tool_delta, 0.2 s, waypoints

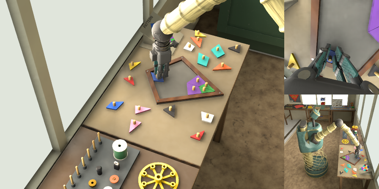R 62 1244 1261, -1 100 0, 36 0 -93, 18. Base. Camera 1281, -1 74 67, 100 2 0

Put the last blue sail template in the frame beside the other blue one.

R500501496500500500508
